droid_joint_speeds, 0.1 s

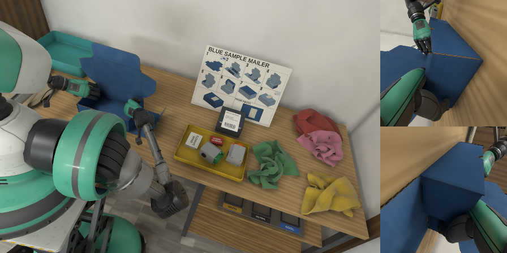R joints 11 35 -27 110 34 -32 -73, 540 -132 38, 85 -13 -52, 12 99 -5, 0, tips 14 40 124, 22 53 125, 4 52 125, -12 50 121, -27 49 109. L joints 23 21 -16 92 67 -61 -99, 558 102 34, 62 -19 -77, 12 98 -14, 8, tips 15 -38 121, 21 -61 123, 4 -62 123, -13 -65 122, -28 -67 109. Torso joints 254. Base. Camera -229 -397 854, 67 1 -75, 17 -98 14

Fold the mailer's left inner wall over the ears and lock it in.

[0.00, 0.00, 0.00, 0.00, 0.00, 0.00, 0.00, 1.00, 0.000, 0.000, 0.000, 0.000, 0.000, 0.000, 0.000, 0.000, 0.000, 0.000, 0.000, 0.000, 0.000, 0.000, 0.000, 0.00, 0.00, 0.00, 0.00, 0.00, 0.00, 0.00, 1.00, 0.000, 0.000, 0.000, 0.000, 0.000, 0.000, 0.000, 0.000, 0.000, 0.000, 0.000, 0.000, 0.000, 0.000, 0.000, 0.000, 0.000, 0.000, 0.00]
